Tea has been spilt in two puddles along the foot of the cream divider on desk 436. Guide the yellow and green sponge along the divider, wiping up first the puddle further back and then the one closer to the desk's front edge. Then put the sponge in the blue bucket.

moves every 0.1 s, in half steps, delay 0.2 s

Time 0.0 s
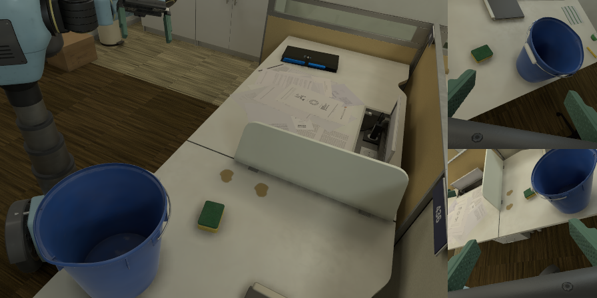C541 R358564405581559494468535412110e266583380 L458583452520566428414477455110e450583557

hold
R500506500 L500506500
R500520500e500518500 L500520500e499520502
R500536500e500536500 L500536500e500536500
R500546500e500546500 L500546500e499544502
R500546500e497546501 L500546500e496540502
R500546500e497544501 L500546500e498542503
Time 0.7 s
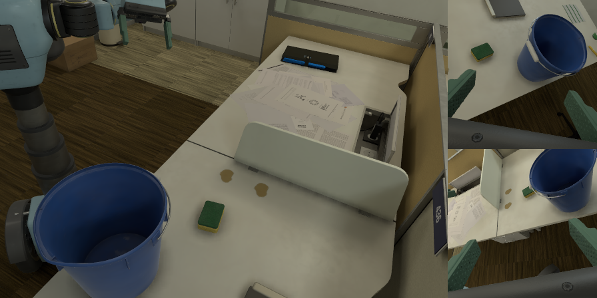C541 R358572405581559494468535412110e266590380 L458591452520567428414477455110e450589557

R500536500e500536500 L500536500e500536500
R500522500e503524499 L500522500e503528495
R500510500e506514499 L500510500e506520495
Re504500501
hold
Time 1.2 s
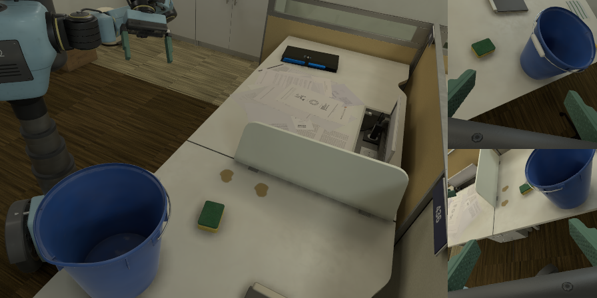C541 R358580405581559494468535412110e266598380 L458599452520566428414477455110e450598557

hold
hold
L517510482501508498500
L536520462499516497500
L552530446499522497500
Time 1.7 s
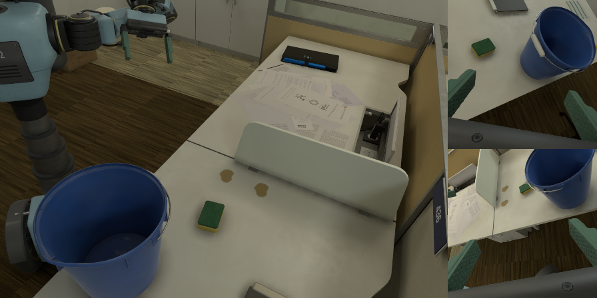C541 R357580405581559494468535412110e266598380 L459599451518567428413477457110e451598556

L559536439499526494500
L563542436499528494500
L563546439497528493500
L566550443495528494500e536510454
L564554449495526494500e533514455
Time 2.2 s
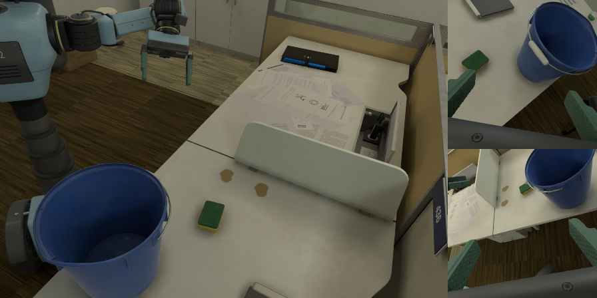C541 R358580405581558494468535412110e266598380 L475610434502566424404481480110e461597545

L560560454493524493500
L560566459490522493500
L556574468488518492500
L552580477487512494500
L544586489486504493500
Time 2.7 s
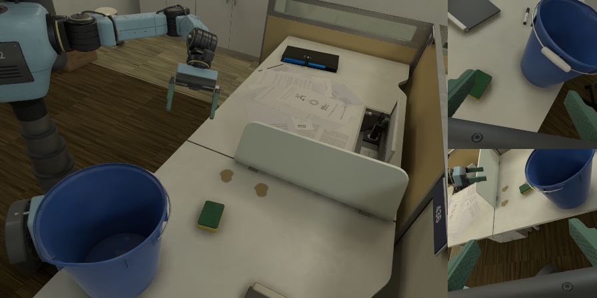C541 R358580405581559494468535412110e266598380 L491627422488560421401486504110e468600534

L537590496486498493500
L527592504486486493500
L520590506486478493500
L512582508487472494500
L507568505490466493500
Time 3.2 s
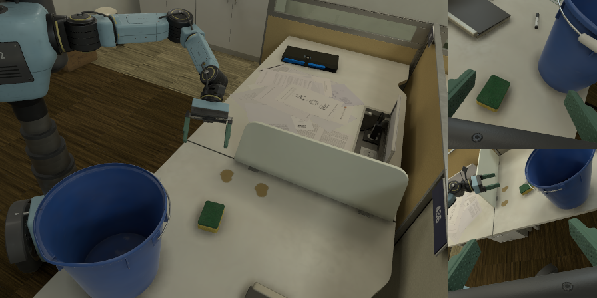C541 R358580405581559494468535412110e266598380 L500652421497549413400492499110e469603532

L503558502495464494500
L501548498496464495500
L500540493495464497500
L500536490498466496500
L500532486499466497500
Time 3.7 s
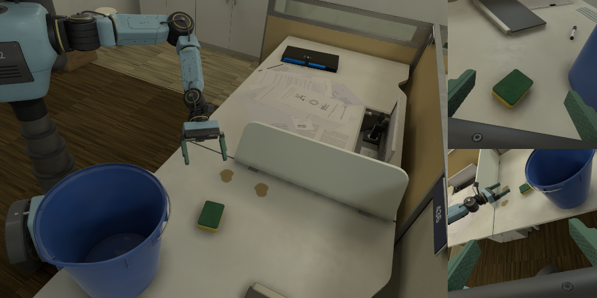C541 R358580405581559494468535412110e266598380 L501667421528543414406496467110e470606530

L500530483501464498500
L499526480501464498500
L500524478503464499500
L501522474503464499500e515510421
L500520471504464501500e510518417
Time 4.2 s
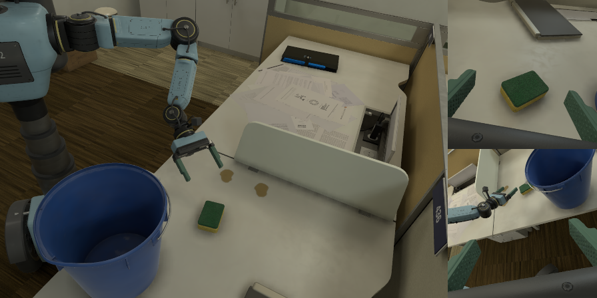C541 R358580405581559494468535412110e266598380 L501675416555543429422497438110e476605513

L500516468504464501500
L501512467504464501500
L500512464503464502500
L501512460502464504500
L501510460504464505500
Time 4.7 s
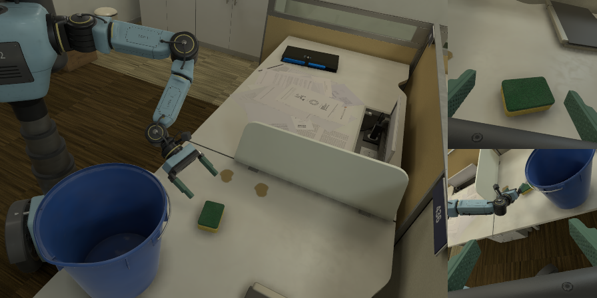C541 R358580405581559494468535412110e266598380 L501680407575546453447499415110e477609489

L499508458504466505500
L499504466503474502500
L500502476503482502500
L499502487501490503500
L501500496
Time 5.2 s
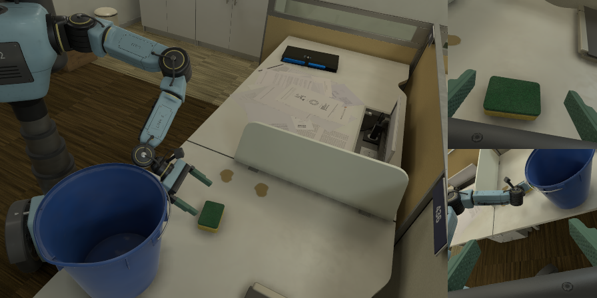C541 R358580405581559494468535412110e266598380 L501682397583550476472500404110e472613470

hold
hold
L509512501
L518528502
L528544502
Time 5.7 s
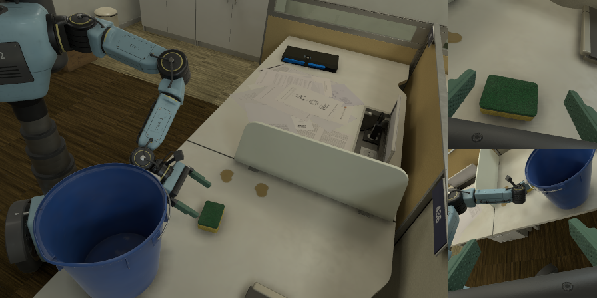C541 R358580405581559494468535412110e266598380 L501682397583550477474500404110e472614469

L530554501
L527558499
L521556497
L514544497
L504530498
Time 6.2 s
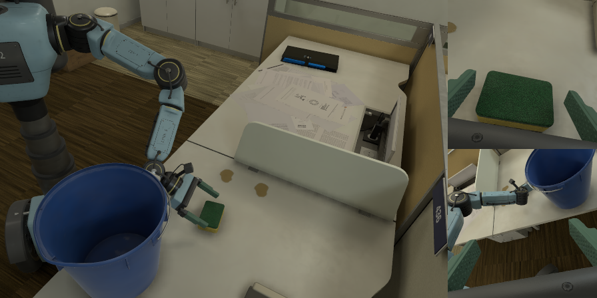C541 R358580405581559494468535412110e266598380 L509697397584550477474500403110e468621465

L500514500
L500504500
hold
L500500500500500500462
hold
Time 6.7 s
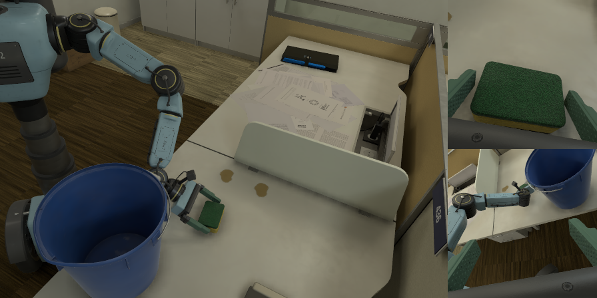C541 R358580405581559494468535412110e266598380 L509701396583550477474500404110e467623464

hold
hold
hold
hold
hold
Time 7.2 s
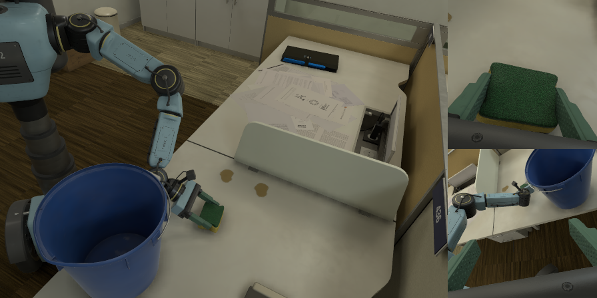C541 R358580405581559494468535412110e266598380 L509700396584550477474500404075e467623464

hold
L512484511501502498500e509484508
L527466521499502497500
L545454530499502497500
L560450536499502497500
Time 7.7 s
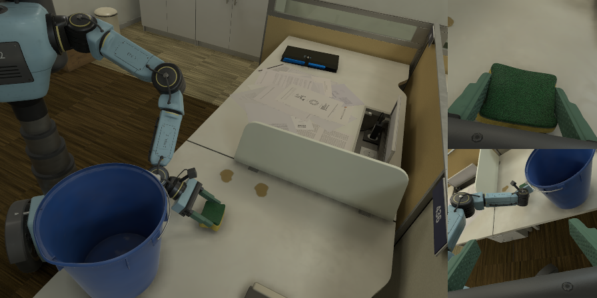C541 R358580405581559494468535412110e266598380 L512697398584549476473500404076e469620467

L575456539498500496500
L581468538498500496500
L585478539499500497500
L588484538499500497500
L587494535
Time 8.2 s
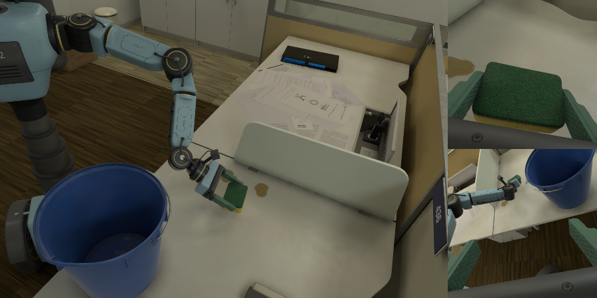C541 R358580405581559494468535412110e266598380 L532687409585546475472500404093e474614479

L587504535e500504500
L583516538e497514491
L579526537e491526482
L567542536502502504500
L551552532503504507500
